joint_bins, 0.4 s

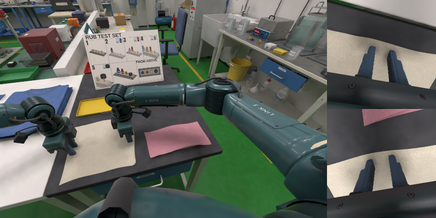R joints 76 7 -90 78 -103 85 -19, 460 34 813, 0 1 -100, -100 -2 0, 27. L joints 97 48 -119 101 -90 66 -38, 456 247 813, 1 0 -100, 100 1 1, 23. Torso joints 349. Base. Camera 107 -21 1282, 70 -18 -69, -25 -97 0

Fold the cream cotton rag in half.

129 128 128 128 128 129 129 19 129 128 128 129 128 128 129 0 128 128 128 128
